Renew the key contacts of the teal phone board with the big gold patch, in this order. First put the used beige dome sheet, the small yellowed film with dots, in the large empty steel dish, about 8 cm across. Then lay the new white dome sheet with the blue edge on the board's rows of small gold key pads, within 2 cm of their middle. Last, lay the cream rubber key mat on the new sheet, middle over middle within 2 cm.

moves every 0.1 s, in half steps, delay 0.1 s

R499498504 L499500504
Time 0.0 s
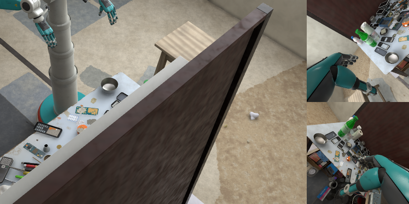C551 R427793553500600500575500434063t510492581i514569582m503570583r492570580l481569568e364766584 L483788588500600500425500566064t510508581i514431582m503430583r492430580l481431568e465781646

Rm500499500
Ri499500500m500487499r500493501l500499501
Rt500500499i497500499m500471490r500472496l501484505
Ri496500498m501464475r501461481l504464497
Rt500500498i497500498m502474472r502467465l505460478
Rm501489480r502485469l503475470
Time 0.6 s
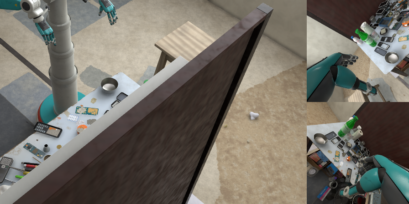C551 R427793553500600500575500434048t510493581i510568582m503535565r492534569l484540570e364766584 L483789588500600500425500566064t510508581i514431582m503430583r492430580l481431568e465781646

Rl501493478
Rm500499496r500500495l500501489
Rm500500497l500500497
R500502502r500500499l500501498 L500500502
R500508502l500500499e502512498 L500508502e497510497
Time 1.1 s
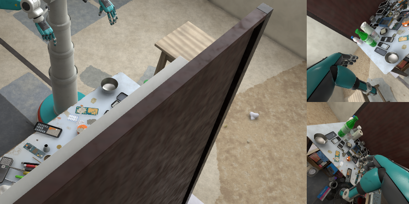C551 R427793553500600500575500434046t510493579i510569580m504529550r494526544l486525541e364766584 L483789588500600500425500566064t510508581i514431582m503430583r492430580l481431568e465781646

R499518504e502522500 L501518504e493522496
R499528504e502532498 L501528504e491532496
R500536502e502540498 L500536502e493540496
R502544502e502546500 L500544502e493544496
R501552504e503546503 L499552504e489546502
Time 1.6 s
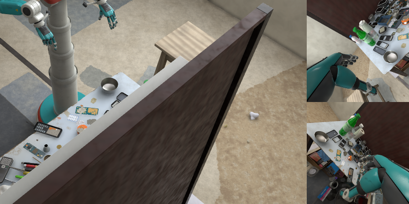C551 R427801553500600500575500434046t510493579i510569580m504529549r494526543l486525540e364772585 L483796588500600500425500566064t510508581i514431582m503430583r492430580l481431568e463788645

R499550504e501544504 L499550504e491544502
R499544504e502542502 L499544504e494544499
R499540504e502542498 L500540502e497542497
R500540502e502542498 L500542502e497542497
R500542502e502542500 L502542502e496542499
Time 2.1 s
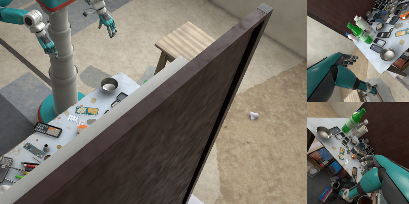C551 R427813553500600500575500434046t510493579i510569580m504529549r494526543l486525540e365784586 L483808588500600500425500566064t510508581i514431582m503430583r492430580l481431568e461799645

R499540504e502542500 L501540504e497542497
R499538504e500542498 L499538504e497542495
R500540502e502542498 L499542504e497544497
R500540502e502542498 L500540502e497542497
R500538502e502542498 L500538502e499542496
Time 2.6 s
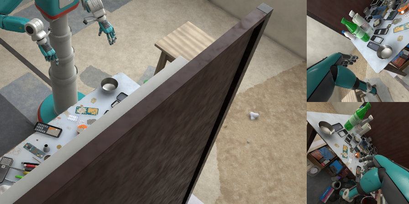C551 R427824553500600500575500434046t510493579i510569580m504529549r494526543l486525540e365795586 L483820589500600500425500566064t510508581i514431582m503430583r492430580l481431568e460811645

R499542504e502542498 L500540502e497544495
R499544504e502544500 L499544504e497544497
R500544502e504546501 L499546504e496544499
R502540502e504546501 L499542504e497544495
R502544502e504546501 L500542502e497544495
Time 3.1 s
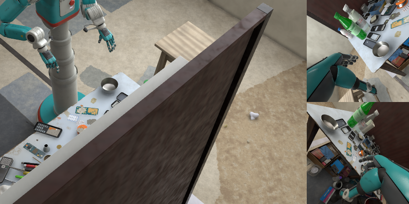C551 R427836553500600500575500434046t510493579i510569580m504529549r494526543l486525540e365806587 L483831588500600500425500566064t510508581i514431582m503430583r492430580l481431568e459822645

R500544502e504546501 L500542502e497544495
R500544502e504546499 L500542502e497544497
R500544502502500502500e503544497 L499542504e497544495
R500546502e503542497 L501542504e495544497
R499546504502500502500e502542498 L502542502e495544497
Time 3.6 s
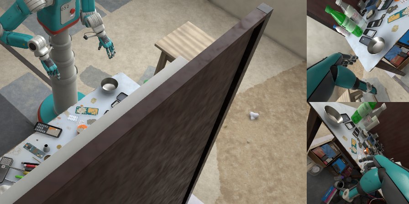C551 R427847553499600501575501434046t510493579i510569580m504529549r494526543l486525540e366818587 L483841588500600500425500566064t510508581i514431582m503430583r492430580l481431568e458834644

R499544504e502542498 L500540502e495542495
R499540504e501540496 L500536502e495542493
R500530502502500500500e500538492 L500528502e497542487
R500520502e502526492 L500518502e496528489
Re501512496 Le495512495
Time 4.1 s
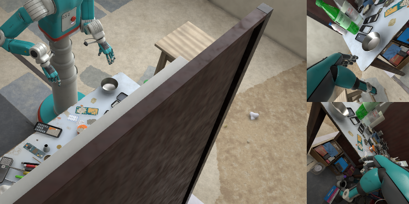C551 R427858553498600503575503434046t510493579i510569580m504529549r494526543l486525540e366828586 L483852588500600500425500566064t510508581i514431582m503430583r492430580l481431568e457846643

R499502504
L499500504
hold
hold
R516502485t500503498i500495496
R536504469503500497500t500511493i500489492
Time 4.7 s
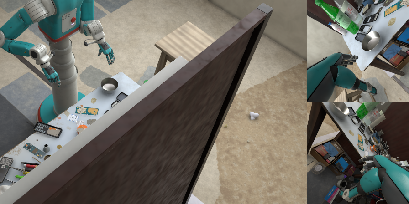C551 R427859553498600503575503434046t510493579i510569580m504529549r494526543l486525540e366830586 L483852589500600500425500566064t510508581i514431582m503430583r492430580l481431568e456847642

R556508449506502493500t500511493i500489493
R570510436508502493500t500510495i501491496
R577510429508502492500t500504498i500497499
R579510430508500490500t500503500
R582514436509502488500t500508499i500493499m500500499r500500499l500500499
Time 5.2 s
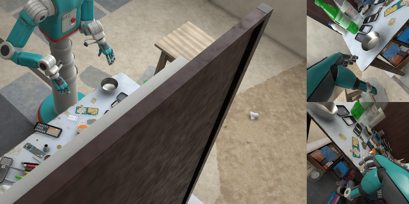C551 R442861539503600508574503433026t510506572i510555573m504529549r494526543l486525540e380835571 L483852588500600500425500566064t510508581i514431582m503430583r492430580l481431568e456847642

R582518445509502488500t500503500i500498500r499500500l501500500
R571518458508502490500t500507499i501493499l500500499
R555516475508502492500t500498500i500502501r500500501l500501500
R531510490506500493500m500500501
hold
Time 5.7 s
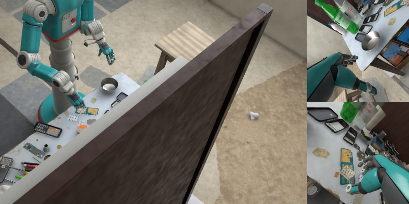C551 R461866526512598517574503432016t510512572i511549572m504529548r493526543l486526539e400836563 L483852588500600500425500566064t510508581i514431582m503430583r492430580l481431568e456847642

hold
Rl500499500
hold
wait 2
R499496504
R499496506
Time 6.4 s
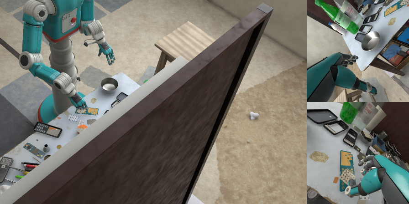C551 R462866525514597518574502433022t510509572i510553573m504529549r493526544l486525539e401836563 L483852588500600500425500566064t510508581i514431582m503430583r492430580l481431568e456847642

hold
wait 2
R500498502 L500498502
R500496502e504510499 Le502508490
Re503518495 Le506518483
Re502524490 Le509526477
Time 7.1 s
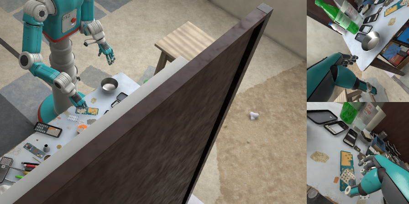C551 R462866526514598518574502433022t510509572i510553573m504529549r493526544l486525539e401837563 L483852588500600500425500566064t510508581i514431582m503430583r492430580l481431568e456848642

Re502526490 Le510528474
Re502528490 Le510526472
R499500504e502524490 Le510524475
Re502518492 L499500504e508518481
Le505510489
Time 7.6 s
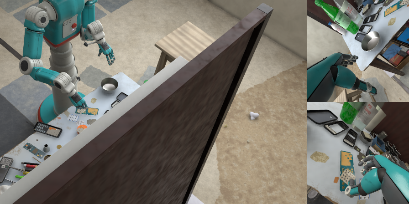C551 R462866526514598518574502433022t510509572i510553573m504529549r493526544l486525539e401844561 L483852588500600500425500566064t510508581i514431582m503430583r492430580l481431568e458854636

hold
hold
hold
L503500505
L516500512498500498500e518502510
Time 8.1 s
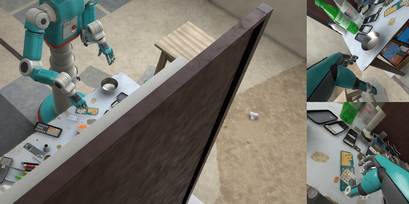C551 R462866526514597518574502433022t510509572i510553573m504529549r493526544l486525539e401845560 L483852589500600500425500566064t510508581i514431582m503430583r492430580l481431568e458856635

L532500523497500497500e538504525
L553502538495500495500e559504546
L571504551493500494500e574500566
L580504557493500492500e572494580
L583502559493500492500e552490577
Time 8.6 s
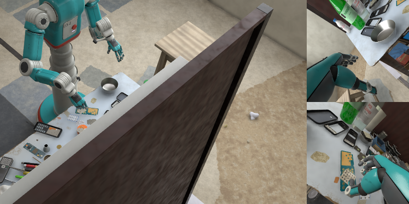C551 R462866526514597518574502433022t510509572i510553573m504529549r493526544l486525539e401845560 L496853597504600496425505566064t510508581i514431582m503430583r492430580l481431568e469856644

L585502560492500492500
L585504560492500492500
L578502556493500492500
L569502548495500493500
L549502536495500493500
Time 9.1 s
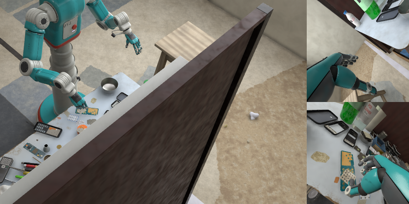C551 R462866526514598518574502433022t510509572i510553573m504529549r493526544l486525539e401845560 L518854611510599490426515566064t510508581i514431582m503430583r492430580l481431568e478854662

L532502523
L514500511
hold
hold
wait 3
L495500503
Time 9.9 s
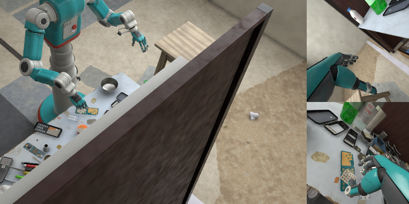C551 R462866526514598518574502433022t510509572i510553573m504529549r493526544l486525539e401845560 L524854615513598489426517565064t510508581i514431582m503430583r492430580l481431568e479852666

hold
hold
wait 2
L500502502
R498496502e505506495 L500506502e506506501
Re504510493 L500512502e508512502
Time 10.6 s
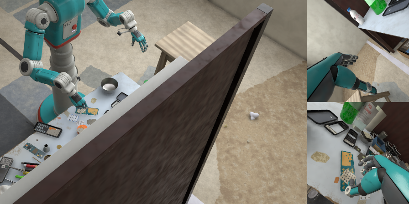C551 R462866526514598518574502433022t510509572i510553573m504529549r493526544l486525539e401845560 L523854615513598489426517565064t510508581i514431582m503430583r492430580l481431568e479852666

Re504514491 L498518502e508518502
Re507518489 L498524502e506522501
Re507522489 L498528502e506526501
R500496502e507524487 L500532502e508530502
Re510526484 L500536502e508534502
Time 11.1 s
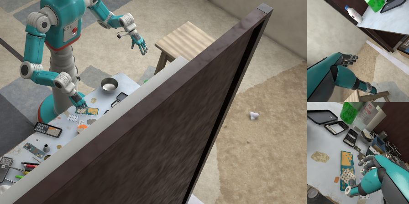C551 R462866526514598518574502433022t510509572i510553573m504529549r493526544l486525539e401849558 L523860615513599489426517565064t510508581i514431582m503430583r492430580l481431568e480857668

Re510528484 L500538502e508538502
Re510528482 L498540500e508540502
Re512528482 L498542502e506540501
Re512528482 L500544502e506540501
Re514528483 L500544502e506540501
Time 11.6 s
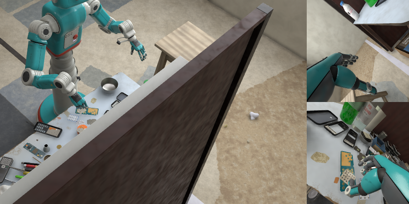C551 R462866526513598518574502433022t510509572i510553573m504529549r493526544l486525539e403857554 L523871615513599489426517565064t510508581i514431582m503430583r492430580l481431568e481867669

Re515526481 L498544502e506540501
Re515526481 L498540502e506540501
R498500502e516526481 L500538502e508540500
Re516524483 L500536502e508538500
Re516520485 L500532502e508534500
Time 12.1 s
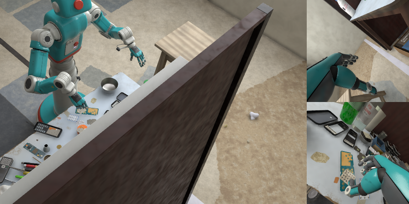C551 R462866526514598517574502433022t510509572i510553573m504529549r493526544l486525539e406864549 L523882615513598489426517565064t510508581i514431582m503430583r492430580l481431568e481878670

Re513516487 L498528502e506528501
R500500502e513512489 L498524502e506522501
Re510510492 L500518502e506516501
L500512502e506510501
L500506502e504506501
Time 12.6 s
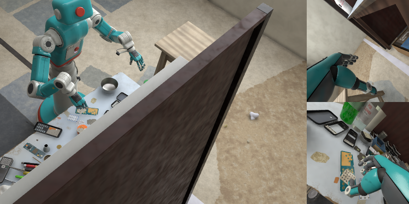C551 R463866526513598517574502433022t510509572i510553573m504529549r493526544l486525539e409868546 L523889615513599489426517565064t510508581i514431582m503430583r492430580l481431568e483885671

Le504502501
hold
L498500502
hold
hold
R494518499500502500500e485504503
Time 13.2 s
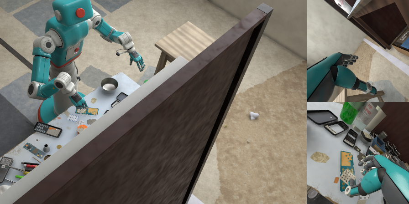C551 R463866526514598517574502433022t510509572i510553573m504529549r493526544l486525539e409868545 L523890615513598489426517565064t510508581i514431582m503430583r492430580l481431568e483885672

R491536496500504500500e470508508
R492540498500504500500e473512510
R496532501500504500500
R498524502
R500518502
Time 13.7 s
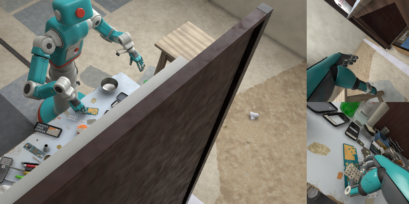C551 R461874525514597517572502430022t510509572i510553573m504529549r493526544l486525539e404871547 L523890615513598489426517565064t510508581i514431582m503430583r492430580l481431568e483885672

R500512502
R498512502
Ri499500501
Rt500505501i499496501
hold
Ri500496501
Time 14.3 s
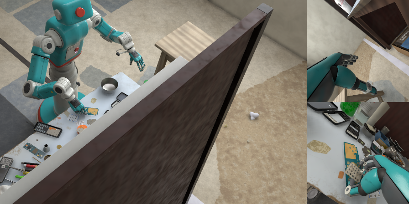C551 R461875525514598517572501430021t510509571i511553572m504529549r493526544l486525539e403871548 L523890616513598488426517565064t510508581i514431582m503430583r492430580l481431568e483885672

Ri500496501
Ri500496501
Ri500496501
Rt499499500i500496501
Rt499499501i500496501
Ri500496501
Rt499502501i500500501m500500499
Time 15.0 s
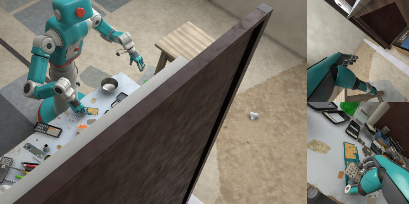C551 R461875525514598517572502430017t511510571i511546572m504529549r493526544l486525539e403871548 L524890615513599488426517565064t510508581i514431582m503430583r492430580l481431568e483885671

Rt499506500i500497500m500500498r500500498l501501499
R500510502l501500498
Rm500500498r500500498l501500498
Rm500500498r500500498
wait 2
R500508502t500505500m500500498r500500498l500500499
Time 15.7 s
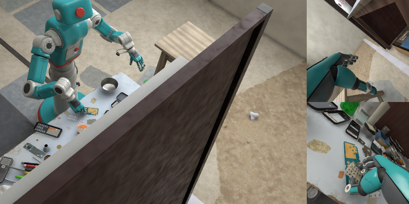C551 R461875525514598517572502430016t511512571i511546571m504529546r494526541l486526537e403871548 L523890616513598488426517565064t510508581i514431582m503430583r492430580l481431568e483885671

R500504502
R500500502
R500494502
R500486502
R499478504t500505500i501495499m500500499r500501499l500501499
R505468513498504500500t500504500r500501500l500501500
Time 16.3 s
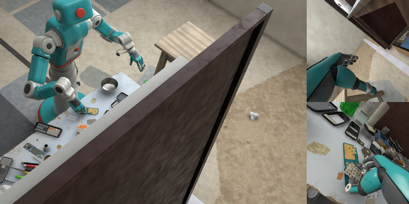C551 R462873525514598517572502430015t511512572i511546573m504529544r494526539l486526536e404871547 L523890615513599489426517565064t510508581i514431582m503430583r492430580l481431568e483885672

R515458524498506500500m500500501
R531448538498508502500e536466477
R542442550497508503500i500496499e543448473
R553456565495512505500e552448479
R563476577495512503500e564458490
